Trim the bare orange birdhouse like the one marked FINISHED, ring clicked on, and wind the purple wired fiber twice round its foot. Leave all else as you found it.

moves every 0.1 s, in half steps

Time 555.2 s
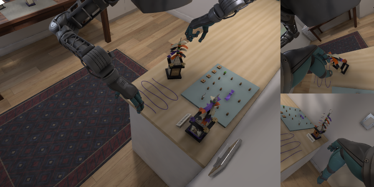C552 R490649360500600500590500457096t515488623i521606624m504606625r487607622e414615438 L572630441507600498595493469027t515475625i524432625m506432625r490459566e665563476

L558552465499428488500e521496549
L558556465499428488500
L560558464499426488500
L561558466499426488500
L560554466499426488500
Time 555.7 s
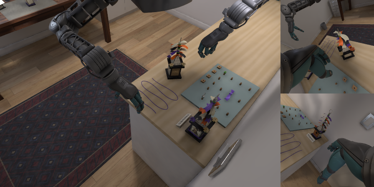C552 R490649360500600500590500457096t515488623i521606624m504606625r487607622e414614438 L588645432515599507592483535027t515475625i524432625m506432625r490459566e669564488

L560550466500428491500e504512515
L560548466499426493500e505512513
L561546466498426495500
L561546468496426494500
L560546470495426496500
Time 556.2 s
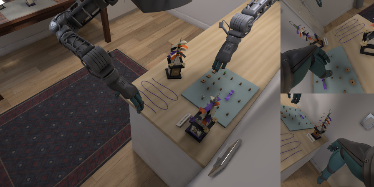C552 R490649360500600500590500457096t515488623i521606624m504606625r487607622e414614438 L604658423513598517549479585027t515475625i524432625m506432625r490459566e671569491

L560546470493426497500
L561548473491426496500
L558550474488428497500e498538499
L558550474486428498500e495540496
L557548476483428499500e494542495
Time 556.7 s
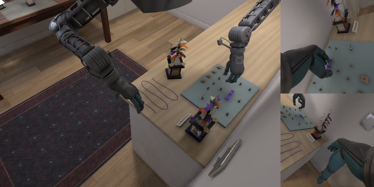C552 R490649360500600500590500457096t515488623i521606624m504606625r487607622e414614438 L620671416503599515484485598027t515475625i524432625m506432625r490459566e671580492

L554548478483428499500e493544492
L550548481483432499500e490544489
L543542487484444497500e490538489
L533534491486458498500
L519524493490474498500
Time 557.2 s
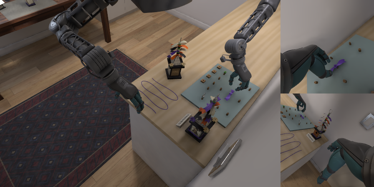C552 R490649360500600500590500457096t515488623i521606624m504606625r487607622e414614438 L633683411499600502435498576027t515475625i524432625m506432625r490459566e668590490

L510514498496488498500
L503506499498496499500
hold
hold
hold
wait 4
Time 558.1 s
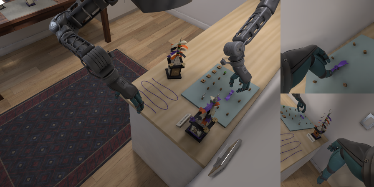C552 R490649360500600500590500457096t515488623i521606624m504606625r487607622e414614438 L634685411500600500431500572027t515475625i524432625m506432625r490459566e668592489

L497506497
L494510495502500501500
L486518492504498500500
L483524488
L483526488503498499500
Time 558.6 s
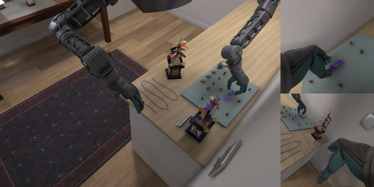C552 R490649360500600500590500457096t515488623i521606624m504606625r487607622e414614438 L631689409500600502430498571027t515475625i524432625m506432625r490459566e666595486

L488524492
L495518496502498501500
L499510497
hold
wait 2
L502502501t500494500i500505500m500505500
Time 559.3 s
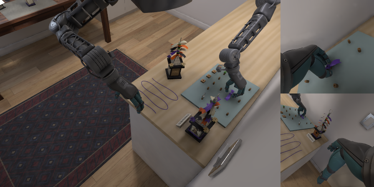C552 R490649360500600500590500457096t515488623i521606624m504606625r487607622e414614438 L630693408499600503429497571027t515475625i524432625m506432625r490459566e664597483

hold
Li500505500m500505500
Lt500495500i500505500m500506500
Lt500495500i500505500m500505500
Lt500495500i500505500m500506500
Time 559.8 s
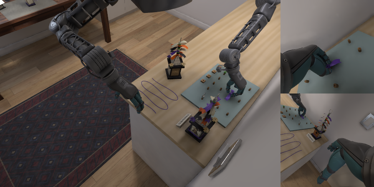C552 R490649360500600500590500457096t515488623i521606624m504606625r487607622e414614438 L630693408499600503429497571012t515467625i524440625m506440626r490459566e664597483

Lt500495500i500505500m500506500
Lt500500499m500501500
Lt500495498i499502499m500502498r500500499
Li499501499r500500498
Lr500500497
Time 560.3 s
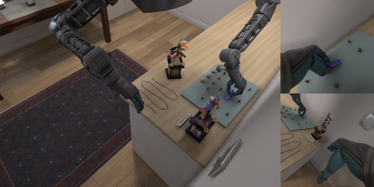C552 R490649360500600500590500457096t515488623i521606624m504606625r487607622e414614438 L630693408499600503429497571008t515466624i524442625m506442625r490459565e664597483

Lt501496499r500500497
hold
hold
L500494500
L498488499e502490496
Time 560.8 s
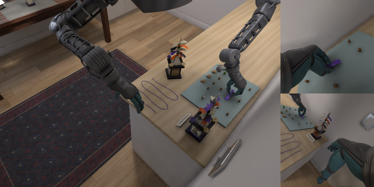C552 R490649360500600500590500457096t515488623i521606624m504606625r487607622e414614438 L630693408499600503429497571008t515465624i524442625m507442625r490459562e664597483

L496478500503504499500e505482498
L490468502505510498500e507478499
L480460504512522499500
L467456505521536498500
L455460506528550497500
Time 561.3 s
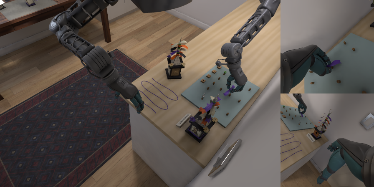C552 R491649360500600500590500457096t515488623i521606624m504606625r487607622e414614438 L626684409502599512441492581008t515465624i524442625m507442625r490459562e665591482

L446464508533562495500e493460466
L440466512533568495500e491460463
L440464512530568496500e490460465
L440464517530568496500e486462463
L440462517529570498500e482462461
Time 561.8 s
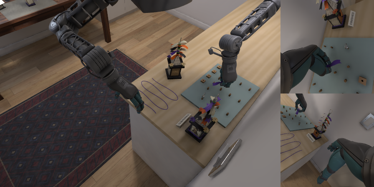C552 R490649360500600500590500457096t515488623i521606624m504606625r487607622e414614438 L611674413520593532496468595008t515465624i524442625m507442625r490459562e663580473

L439462518527572499500e480464462
L438460520524572500500
L438460520523572502500
L438458520523572502500
L439456523521572503500
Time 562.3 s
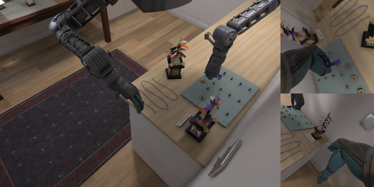C552 R490649360500600500590500457096t515488623i521606624m504606625r487607622e414614438 L595663418542585530553450569008t515465624i524442625m507442625r490459562e657572464

L440454525519574506500e476472471
L441452528518574508500
L442448531518572508500
L443444533517572510500
L444440536517572510500
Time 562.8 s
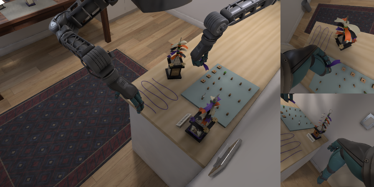C552 R490649360500600500590500457096t515488623i521606624m504606625r487607622e414614438 L580649425551586510585448512008t515465624i524442625m507442625r490459562e652566457

L447436540517574512500
L446432541517574512500e475482478
L450432543517572512500e473484477
L451436544518572513500e470488475
L456444544519572515500
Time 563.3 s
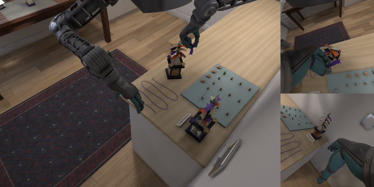C552 R490649360500600500590500457096t515488623i521606624m504606625r487607622e414615438 L565632436541591490576460448008t515465624i524442625m507442625r490459562e645562451

L460452544519570515500
L466466542519570515500
L470478541519570515500e466518474
L475490539520570518500e467524476
L481502537520570518500e471532478
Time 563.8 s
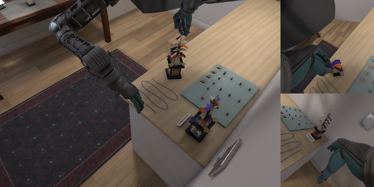C552 R490649360500600500590500457096t515488623i521606624m504606625r487607622e414615438 L556624447518597486531481407008t515465624i524442625m507442625r490459562e637567445

L483512536520568518500e468538479
L486518535521564516500e469540481
L491522529520552514500e475538487
L495520522515538511500e480524491
L497516512508522506500e489518495
